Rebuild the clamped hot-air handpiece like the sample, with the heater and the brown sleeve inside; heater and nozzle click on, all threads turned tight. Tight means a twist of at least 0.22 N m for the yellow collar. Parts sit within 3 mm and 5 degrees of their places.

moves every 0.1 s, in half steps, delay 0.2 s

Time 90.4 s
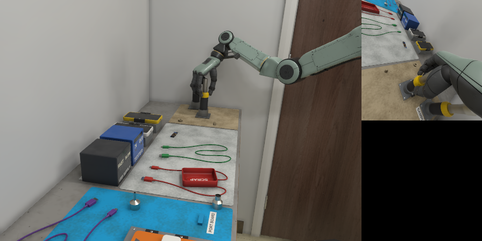C520 R527587581502600499412501453035t520527649i531581650m508582650r487548580e609551542

Rt501518497i499494498m500494498r500500497
Rt502522495i499492497m499491497r500500496
Rt501517496i499492498m499493498
Rt501518495i499490497m499492497r500500496
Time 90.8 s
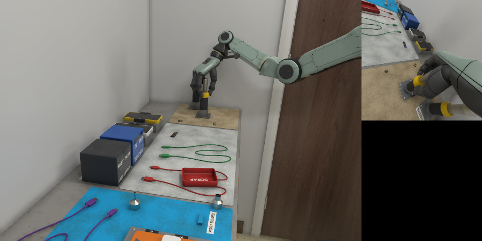C520 R527587581502600499412501453031t520530649i531579650m508581649r487548577e609551542

R500500500500512500500t501519495m500491497
R500500500500534500500r500500497
R500500500500556500500t502520495i498490497r500501497
R500500500500568500500t503521494i498489497m500491497r500501497
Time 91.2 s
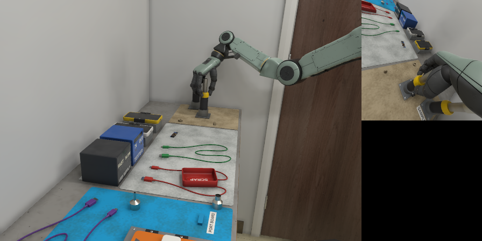C520 R527587581502600499409501460031t519530648i531579650m508581649r487548574e610552541

R500500500500562500500t503524493i498488496m500489496r500501497
R500500500500544500500t503526492i498487496m500488496r500501497
R500498500500530500500
R500498500500526500500t504526492m499488496r500501498
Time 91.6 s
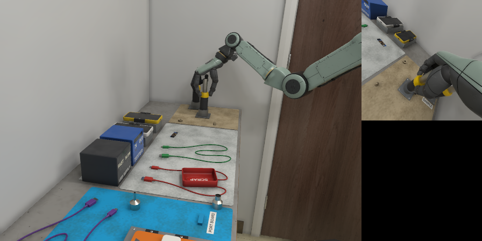C520 R527587581501600498400501504030t519531648i531579650m508581649r487550570e614563533

R500500500502526499500r499502499
R500498500502524499500
R500498500500536500500
R500500500500558500500
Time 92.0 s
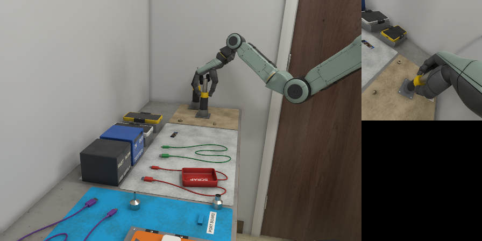C520 R527587581501600498403501524030t519531648i531579650m508581649r486551568e615567529

R500500500500568500500
R500498500500562500500
R500498500499556498500
R502498501501556498500t509525493m500487495
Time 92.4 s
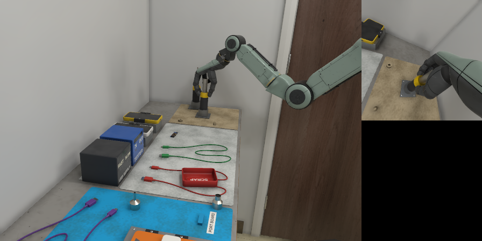C520 R527587581499600498421501561030t516531648i531578649m508581649r486552568e615570523

R502498501502548499500
R502498501500534500500t512525493m499486495
R502498499500486500500t514525493
hold
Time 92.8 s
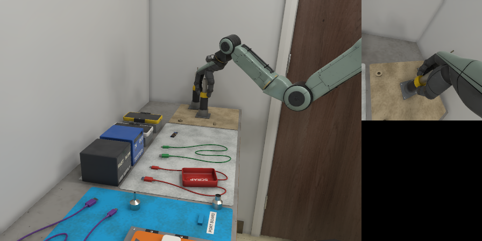C520 R526587581498600498450501586029t512532648i532578649m509583650r486552568e611570518

Rt515525493
hold
hold
Rt507514497i498493498m500492497
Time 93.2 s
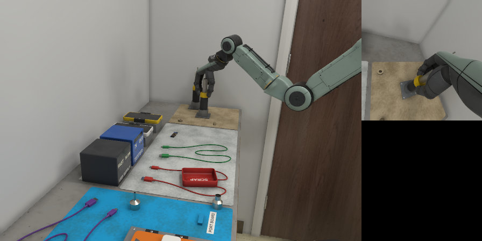C520 R527587581499600498440501580030t516531648i532578649m508582649r486552568e612571519

Rt501501500i500499500m500499500
R500496500t500499500i500501500m500501500
hold
R502498499t501500500i500501500m500501500
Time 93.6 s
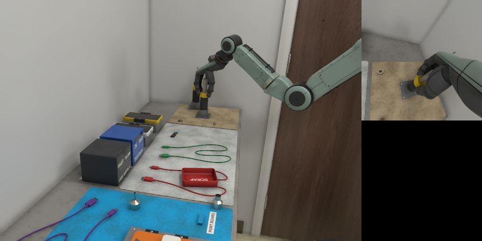C520 R527587581499600498440501580032t515530648i532579650m508583650r486552568e612571519

Rt501500500i500501500
Rt501496500i500504500m500504500
Rt502493500i499509500m500507500r500498505
Rt503495500i498509500r501497508
Ri498505500m500502500r501497508
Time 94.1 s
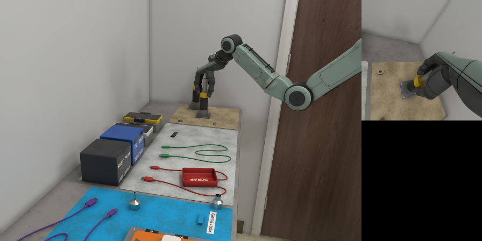C520 R527587581499600498440501580036t515528648i533582650m508585650r486552568e612570519

R500498500t502501500i499499500m500497500r500499506
R500488500r500499504
R500474500r500500503
R500448500500496500500
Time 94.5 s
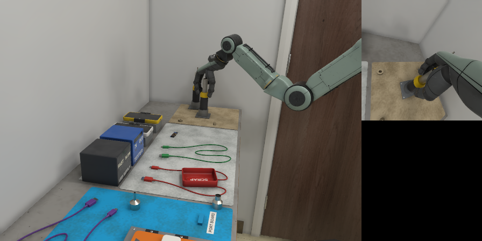C520 R527586581499600498440501580047t518524648i531589650m508590650r487549576e612570519

R499426498499490498500r500500501
R499408498499486498500
R498400494500484500500
R492406473500484500500t501501500
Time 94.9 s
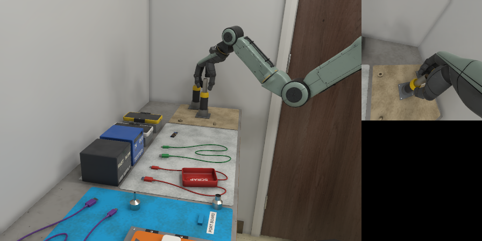C520 R527576581499600498438501578044t519524648i531587650m508587650r487549579e609567521

R484418446500484500500
R476448422500482500500
R471476406500480500500
R469496399499480498500
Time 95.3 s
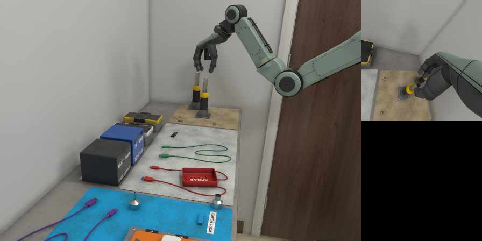C520 R524554573499600499428500569043t519525648i531587650m508587650r486548579e601558523

R469502399499480498500
R469506399498480501500
R469508399498480501500
R471512398500478500500
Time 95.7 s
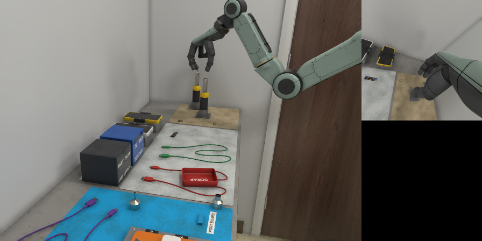C520 R519553554500600499419500559043t520525648i531587650m508587650r486548579e598559515

R471516398500476500500
R470518401500478500500
R470520401500478500500
R470520401498478501500
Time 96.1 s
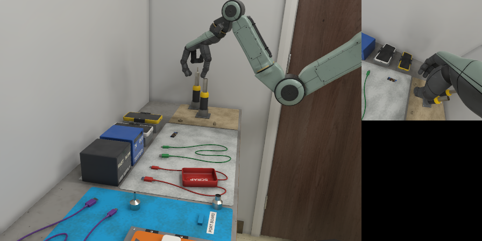C520 R512555531500600499410500544043t520525648i531587650m508587650r486548579e596562505

R470520401498476501500
R470518401500476500500
R471518400500478500500
R470518401498478501500
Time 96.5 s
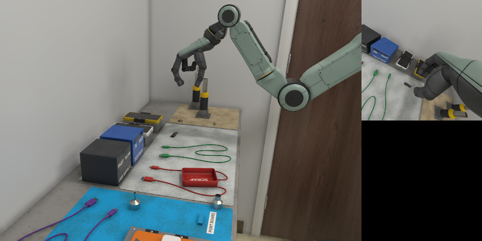C520 R506560509500600499404500528043t520525648i531587650m508587650r486548579e595564495

R470520401498478501500
R470518401501478502500
R471518400501478502500
R471520400498478501500
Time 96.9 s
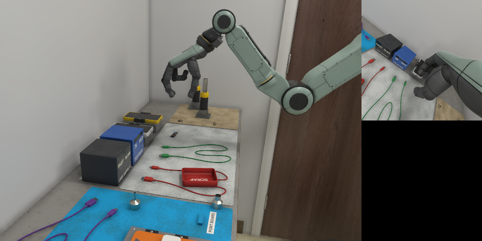C520 R499564487501600499401501512043t520525648i531587650m508587650r486548579e594563485

R471520400498480501500
R470520401500482500500
R470518401501482502500
R470518401499482502500
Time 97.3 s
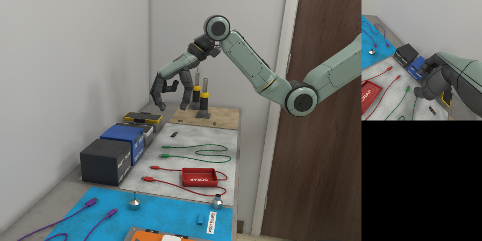C520 R493568465501600500400501495043t520525648i531587650m508587650r486548579e592561476

R470518401499482502500
R470518402499484502500
R471520400498484501500
R470520401500486500500
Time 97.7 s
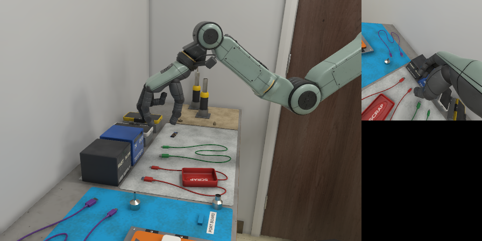C520 R486573443501600500402501481043t520525648i531587650m508587650r486548579e589556466

R470518401501488502500
R471516404
R473516412
R478512429
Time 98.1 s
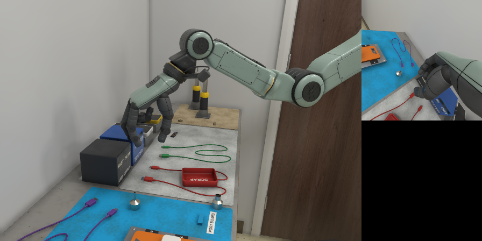C520 R479578418501600501405502470043t520525648i531587650m508587650r486548579e584544454

R483508453
R491504478
R497500497
hold
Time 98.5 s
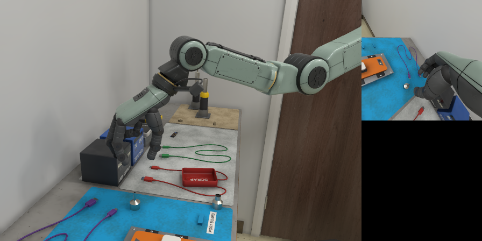C520 R475580404501600501405501470043t520525648i531587650m508587650r486548579e582535447

hold
hold
R500510500e501512502
R500526500e500528500
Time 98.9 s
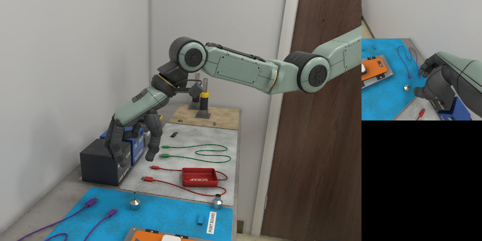C520 R475580404500600500405501470043t520525648i531587650m508587650r486548579e582535447

R500542500e500542500
R498548501e501546502
R500550500e501546502
R500542500e501544502
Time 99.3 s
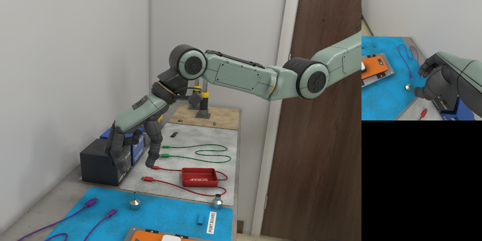C520 R475587404500600500405500470043t520525648i531587650m508587650r486548579e582543447

R500528500e500536500
R501512502
hold
hold
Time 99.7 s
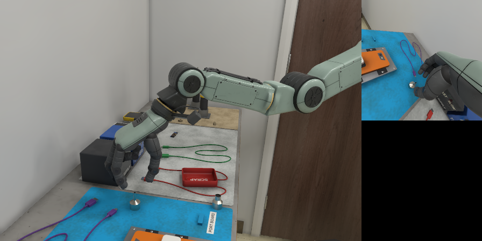C520 R475595404500600500405500470043t520525648i531587650m508587650r486548579e582550447

hold
hold
R498520499i500499500m500498500
R498540499498498501500t500504500i500496500m500496500
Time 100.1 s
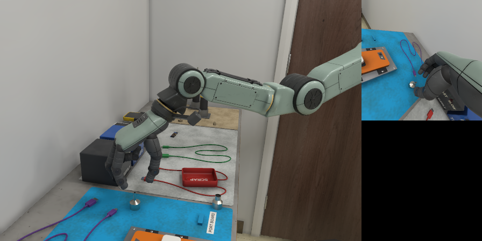C520 R475595404500600500405500470043t520525648i531587650m508587650r486548579e582551447

R498556499t500506499i500497499m500497499r500500499
R498562501t500500501i500499500m500499500r500500501
R500550500t500501500i500499500m500499500
R500532500t500506499i500497500m500496499r500500499
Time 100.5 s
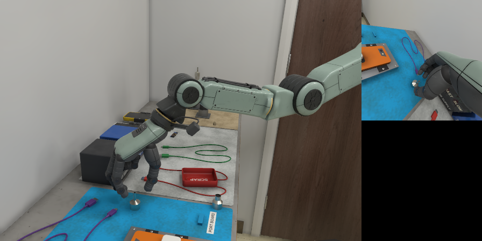C520 R474603403500600500405500469037t520528648i531584650m508584650r486548579e582551448

R500514500t500501500i500500501m500499500r500500499
Rt500503500i500499500m500498500
Rt500497501i500501500m500502501r500500501
hold
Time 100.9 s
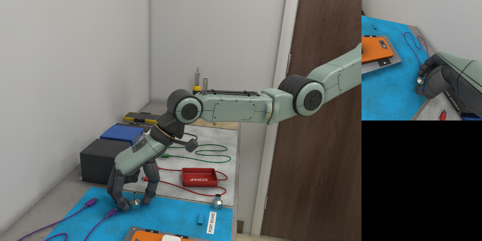C520 R474611403500600500405500469031t520532648i531583650m508582649r486548579e582552448

Rt500500501i500498500m500499500
R500502500t500504500i500496500m500495500
Rt500506500
Rt500506500i500496500m500495500
Rt500505500i500496500m500495500
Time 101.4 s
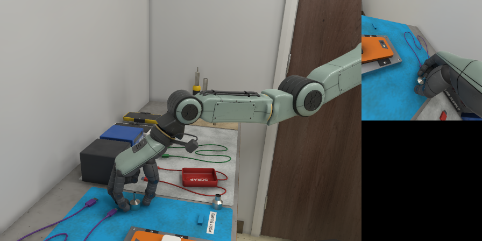C520 R474611403500600500405500469029t520532649i531581650m508580650r486548580e582552448

Rt500504500i500496500m500495500
Rt500502500i500496500m500498500
Rt500500499i500496500m500501499
Ri500495500
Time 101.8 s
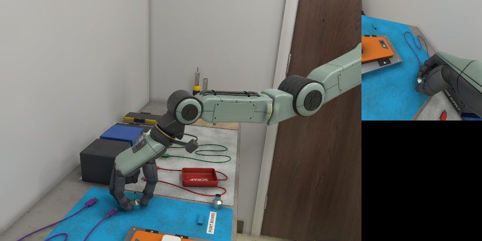C520 R474611403500600500405500469020t520536649i531576650m508575650r486548580e582552448

Rt500507498i500499499m500496499
Rt501514497i499497499m500493499r500500497
R501498502t501512498i499498499m500494499r500500496
R501486502t501512497i499495499m499494498
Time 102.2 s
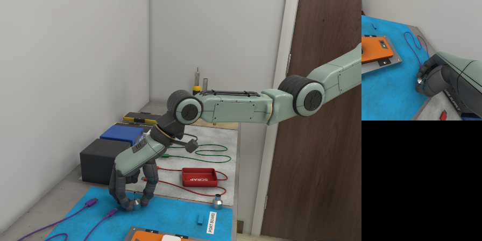C520 R474611403500600500405500469019t520537648i531574650m508575650r486548580e582552448

R502472506t501513497i499494498m499492497r500500496
R506454521t501514496i499493498
R514442538t501515496m500491497r500500497
R517434555t501517495i499492498m500490496r500501497
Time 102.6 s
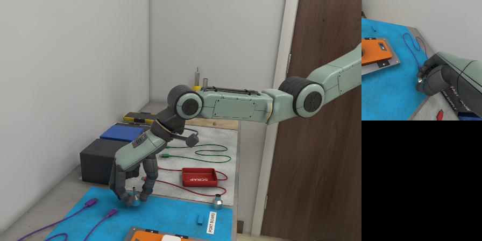C520 R475607404500600500405500469017t520539649i531574650m508575650r487548575e582553448

R520428567t501519494i499491497r500501497
R525434580t502520494m499489495r500501497
R528448592r500501497
R531462601i498492497
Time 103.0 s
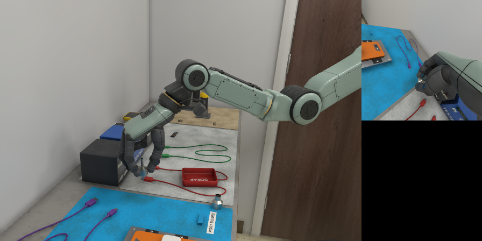C520 R478592417499600499405499469016t520539649i531573650m508575650r486549571e584560454

R532476603r500501498
R532484605
R530484606
R531484608
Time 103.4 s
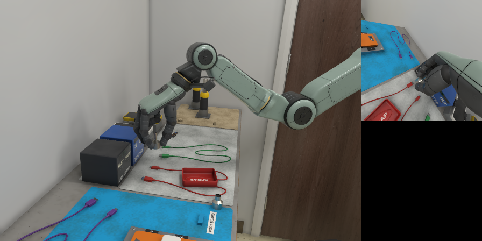C520 R485584439499600499405499469016t520539649i531574649m507574650r486551568e587568465

R533484607
R532484605
R532484605
R531484608
